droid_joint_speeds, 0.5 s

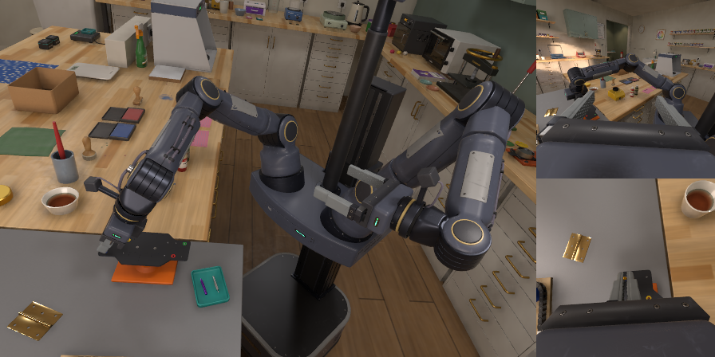R joints -4 62 34 56 -79 77 85, 685 -119 87, 38 -33 -87, -67 -75 0, 5. L joints 61 4 34 101 58 104 64, 358 216 341, 7 -100 -7, -100 -6 -3, 110. Torso joints 497. Camera 849 453 702, -62 -52 -59, -71 69 14

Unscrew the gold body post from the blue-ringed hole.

[0.64, -0.17, 0.51, 0.45, 0.18, -0.67, -1.78, 1.00, 0.00, 0.00, 0.00, 0.00, 0.00, 0.00, 0.00, 0.00, 0.000]
